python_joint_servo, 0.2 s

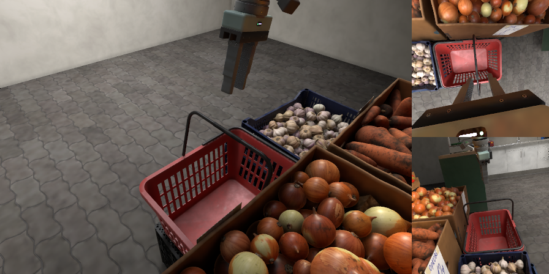R joints 65 36 -32 -16 12 -14 29, 533 -300 787, -15 -14 -98, -65 -74 20, 40. Torso joints 294. Base. Camera 451 -790 1047, 4 77 -64, 100 -4 1
arm.servo_j([1.129, 0.633, -0.558, -0.279, 0.216, -0.253, 0.498])
arm.gripper.move(0.040)
torso.move(0.294)
base.move(0.000, 0.000, 0.000)

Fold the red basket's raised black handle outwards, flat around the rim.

arm.servo_j([1.106, 0.615, -0.539, -0.258, 0.090, -0.287, 0.723])
torso.move(0.293)
